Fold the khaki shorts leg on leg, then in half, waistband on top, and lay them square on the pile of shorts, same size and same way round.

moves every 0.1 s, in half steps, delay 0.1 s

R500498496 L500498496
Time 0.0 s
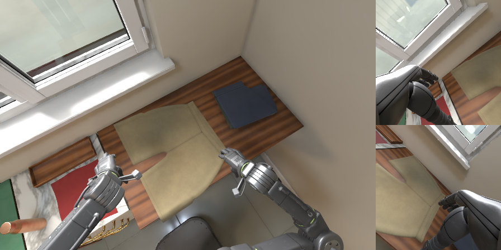C568 R527691286500600500445500583081t513490603i518589604m503590605r489590602l476588586e591680224 L431662279500600500556500417080t513510603i518411604m503410605r489410602l476412586e405611194

B500498500
B500491500
B500482500
L505500501 B500473500
R506502503 B500465500
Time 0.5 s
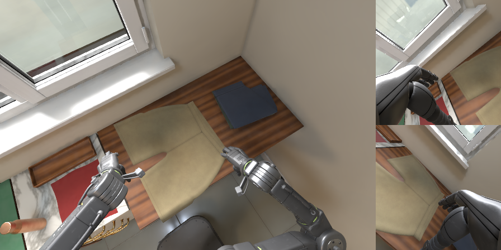C568 R530691289500600500445500583081t513490603i518589604m503590605r489590602l476588586e594680226 L434662282500600500556500417080t513510603i518411604m503410605r489410602l476412586e408611196

B500457500
B500451500
B500447501
B500443501
B500441500
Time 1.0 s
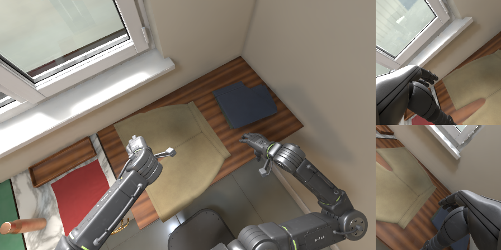C568 R552691303500600499444500583081t513490603i518589604m503590605r489590602l476588586e613680239 L456662296500600500556500417080t513510603i518411604m503410605r489410602l476412586e427611209

B500441500
B500442500
B500444500
B500447500
B500453501
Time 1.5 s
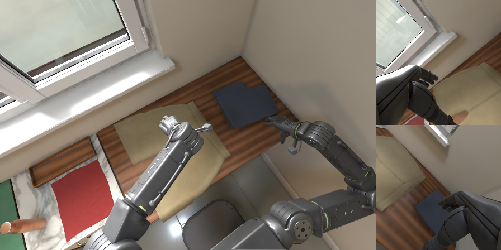C568 R578691321499600499444500583081t513490603i518589604m503590605r489590602l476588586e639680256 L481662313500600500556500417080t513510603i518411604m503410605r489410602l476412586e453611226

B500459501
B500467500
B500475500
B500484500
B500493500
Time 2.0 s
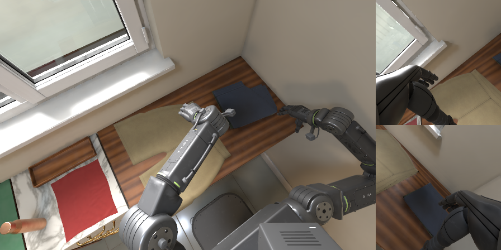C568 R593692331499600499444500583081t513490603i518589604m503590605r489590602l476588586e656680268 L497662324500600500556500417080t513510603i518411604m503410605r489410602l476412586e470611237

hold
hold
R497510502503500501500m500499500 L489510490503500501500
R498522508505500504500t500501500m500499500r500499500l500499500 L484524484504500502500r500501500
R495534512508500505500t500506502i500497501m500499500e497520490 L473534478505500504500
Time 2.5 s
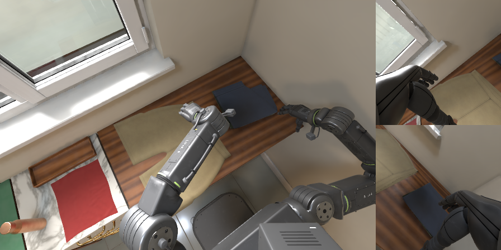C568 R593692332499600500444500583081t513490603i518589604m503589605r489590602l476588586e657680269 L496663323500600500556501417080t513510603i518411604m503410605r489410602l476412586e471611238

R490536511510500506500t500501501i500498501m500499500r500498500l500499501e496530489 L465540472506500503500t500499500
R487540513510500506500m500499500e494538490 L458544469506500503500i500501500m500501500
R485542514511500507500t500499500i500499500m500498500r500498500e491542489 L456548465508500505500m500501500l500501500e460506479
R484546516511500507500r500499500e493538488 L456550465508500505500e447520485
R484548516514500508500t500502500m500498500r500499500e491540484 L454554465508500505500m500501500r500501500l500501500e441528486
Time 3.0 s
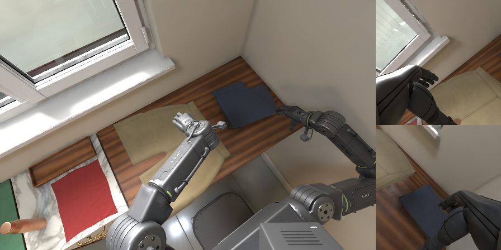C568 R590700335495600506444492583081t512492604i518585606m503587605r490587602l476586587e657686267 L489671318497600505556506417080t513509603i518412604m503411605r489411602l477413586e465610234

R484550516514500508500t500505502i500501500r500499500l500499501e488546484 L453556463509500507500
R483550515514500508500t500502500i500502499m500498500r500498500e485552483 L449558460509500507500t500499501i500501501m500501500r500501500
R483552515515500510500t500504501l500498501e480562482 L450560458510500506500
R483552515515500510500t500509501i500499500m500497500r500498500l500498501e476566479 L447562457510500506500m500501500r500501500
R481552516517500509500t500499500i500501499m500498500 L447566457511500507500
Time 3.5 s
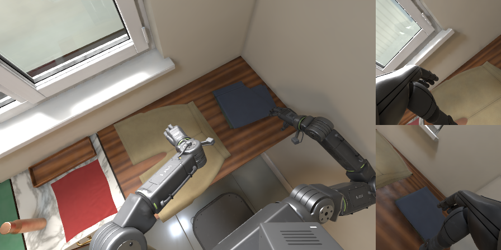C568 R587711339489598515445481582074t513497605i517582606m503585605r490585602l477583588e654695263 L479683311493599512555514418080t513509604i518413605m503412605r490412602l476414586e454614229

R479552515517500509500t500505500m500498500r500498500 L446566455511500507500t500499500i500501500m500501500r500501500
R479552515518500510500t500497499i500506498r500498500 L445568454511500507500m500501500
R479550512518500510500t500499499i500503498m500498500r500497500l500499500 L445568454511500507500i500501500m500501500r500501500e435554480
R481548511515500510500m500498500 L444570452511500507500m500501500e434562478
R479544508511500507500t500501500i500502499m500497500r500498500 L444570452511500507500t500499500i500501500m500502500r500501500
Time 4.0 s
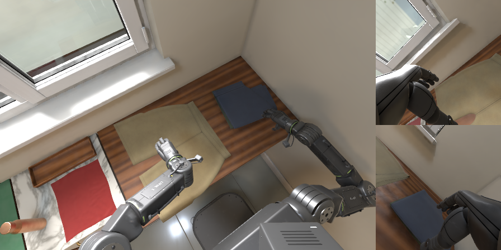C568 R583722343482595526447468579070t513498605i517580607m503582605r490582602l477580590e650705259 L468697303487597519554523419080t513507604i518414605m503414605r490414602l476414586e445620225

R474542506t500501500i500503498m500498500 L444570452512500509500m500501500
R466540501500500500500t500502500m500498500r500498500l499501500 L447570450515502510500t500498500i500501500m500502500r500501500
R456538496496502498500t500503500i501506498 L451572441519502512500m500501500r500501500
R447536492495502496500t500514501i500501500m500496500r500498500 L455574431523502515500i500501500m500502500r500502500
R435532485494500494500t500501500i500503498m500499500 L461574418525502515500m500501500e436614447
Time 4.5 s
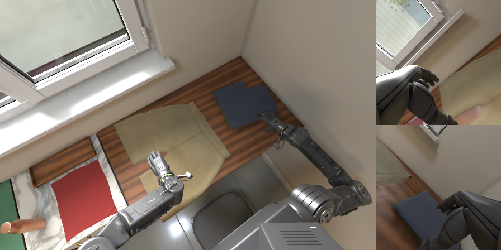C568 R576730344481594528448466578066t513501605i517580607m503579605r490579602l477579590e647711259 L457711293481594529551535422077t513505604i518416605m503416605r490415602l476414586e433633219

R433530481492500495500t500499499i500497498m500498500r500498500l500499500 L475572415527504514500t500499500i500501500m500501500r500502500l500503502e427648420
R442522481t500503499i500503499m500498500 L489558423524504509500i500501500m500501500r500501500e433702377
R455516482496500498500t501517499i500497500m500495500e485516518 L488542435518502510500l500500501e456694361
R465512484t500497500i500501499m500501500e480518514 L484530445513498511500l500501501e479652373
R470510485497500499500i500499499m500502500e482518513 L482524450511498510500l500502501e498596402
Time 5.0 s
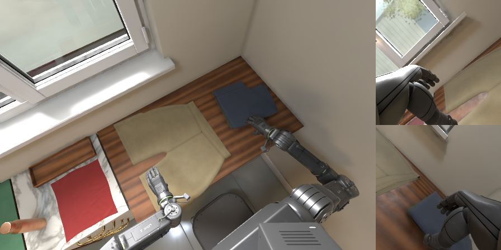C568 R565736341484596525447471580051t513514604i517579606m504574605r490577602l477578590e641716265 L453723279475586544546550427074t513504604i518417605m503417605r490417602l476415587e420664203

R472510488497500499500t499492500i500497499m500499500r500497500l501497501e479520512 L490524455511500507500t500499500i500501500m500501500r500501500e504562424
R463514485496500498500t500497500m500499500r500499500 L493534448514502508500e508554423
R450518478495500496500i501500500l500499501 L495544429519502512500t500498500i500501500m500501500r500501500l500501500e518560408
R439522471494500497500t500501500i501500500r500499500 L502550408523502515500m500501500l500501501e525560397
R436522466494500497500t500501500m500499500r500499500 L508548400525502515500e529550399
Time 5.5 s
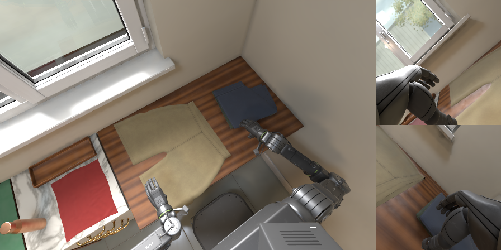C568 R557739338486596522447474580060t513504605i518577605m504575605r490576602l477576591e637721268 L451730268469580552542560432071t513502604i517419605m503418605r490418602l476418589e421680184

R439522464492500495500l500499500 L518544401525504515500e532542412
R445522465490498494500t500508500i499496500m500497500r500498500 L524540407525504515500e538544415
R452520466490498494500t500501500i500498500m500499500l500499500 L531534410525502515500e545546411
R459518466489500493500t500505500i500497500m500498500 L533528411525500515500l500499500e555546408
R464516463489500493500t500499500i500500499m500499500l500499500 L536524411524500514500e562540408
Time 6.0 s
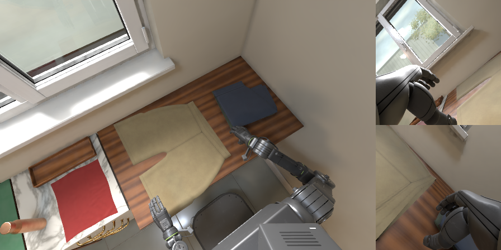C568 R545744331490598516445481582053t513508605i518574605m504573605r490573602l477575591e627727271 L454738250462566565534575444070t513502604i517419605m503419605r490418602l476419589e428690165

R467516459489500493500t500499500i500498500 L538524415524500514500e567538409
R468516458489500493500r500499500l500499500 L537526425524500514500e571538416
R470516457490500494500e478510513 L536532435521500513500e575540426
R470512457490500494500t500502500i500498500r500498500l500499500e505476555 L530538445521500513500e575542438
R473512458490498494500t500507500i500496500m500498500e530434606 L527546452519500512500e575544449
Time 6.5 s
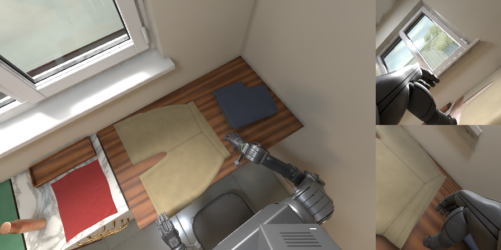C568 R539747322495599509445490583052t512507605i518572605m504572605r490572602l477574591e620732272 L462742235457550575526586457070t513502604i517419605m503419605r490418602l476419589e441698148

R477510460490498494500t500501500i500499500m500499500l500499500e535398639 L525552460518500510500e575544458
R485512462490500494500m500499500e524382648 L522556466515498510500e576546467
R488512463491502496500m500499500r500499500e506382636 L518556471514498508500e574544473
R491510466491502496500e488390618 L515556475511500507500e573542478
R497508476491502496500e483408589 L512548481510500506500e563534484
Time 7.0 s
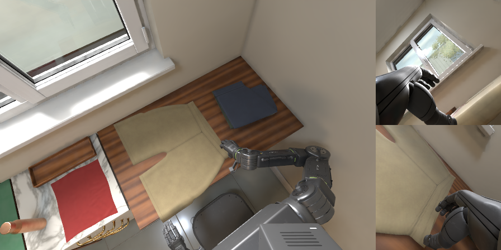C568 R533749314498600504444496583049t512509605i518570605m504570605r490571602l477572591e623715296 L466752228453538580519593468070t513502604i517419605m503419605r490418602l476419589e456708140

R504506486494502497500e489440555 L509532488e542522492
Le520510495
hold
hold
hold
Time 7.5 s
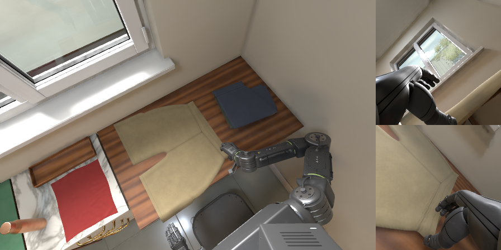C568 R533751311500600501445500583049t512509605i518570605m504570605r490570602l477572591e621703307 L467757226452534581517594471070t513502604i517419605m503419605r490418602l476419589e465712138

R500502500 L498506501
R500506500 L498514504e513510499
R500510500 L497522506e522516501
R502512499 L495526508e526518501
R502514499 L493526511e525518504
R502516499 L490526515e524520505
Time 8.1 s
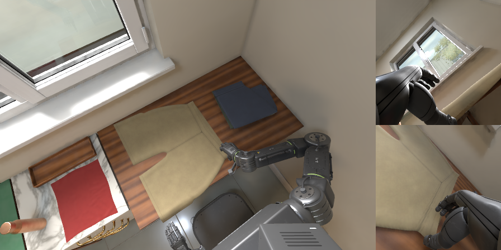C568 R533752311500600500445500583049t512509605i518570605m504570605r490570602l477572591e621704307 L467760227452534581518594471070t513502604i517419605m503419605r490418602l476419589e467714138

R501518497 L490520518e520518507
R501520497 L488514519e516514504
R502520499 L487506521e515512505
R502520499 L484504524e514512504
R500518500 L485502525e512512505
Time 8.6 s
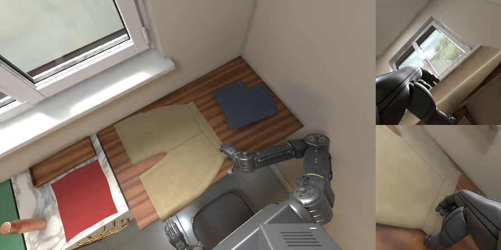C568 R534756311500600500445500583049t512509605i518570605m504570605r490570602l477572591e621705306 L464764231452534581518594471070t513502604i517419605m503419605r490418602l476419589e471718140

R500518500 L484500528e513512506
R500516500 L484498528
R502516499 L484498528
R502514499 L486500524
R502510499 L489500520
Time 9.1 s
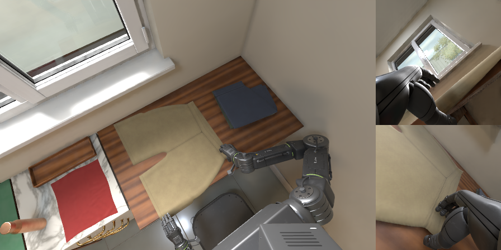C568 R533759311500600500445500583049t512509605i518570605m504570605r490570602l477572591e621706306 L461765236452534581518594471070t513502604i517419605m503419605r490418602l476419589e473720142

R502508499i500499500 L492500514
R502506499
hold
hold
hold
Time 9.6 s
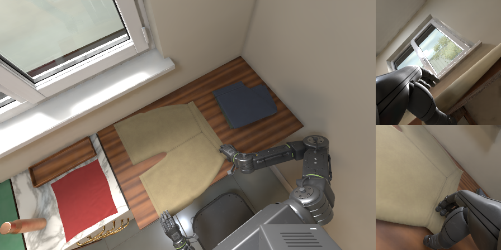C568 R533760311500600501445499583048t512509605i518570605m504570605r490570602l477572591e621706305 L459765239452534581518594471070t513502604i517419605m503419605r490418602l476419589e473722143

hold
hold
L502498499
Rm499501501
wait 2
Ri500499500 Lt499498500i500503500m500503500r500503500l500501501
Lt500493501m500501500
L501498502t500496500m500502500l500502501
Lt500495500i500503500r500503500l500502501
Rt500502500i500497500m500498501r500498500l500497500 Lt500487500i500507501m500505500r500507500l500505502
R503504501t500506500i500496500m500498500r500494500l500494500 L500498500t500498500i500505500r500504500l500503501
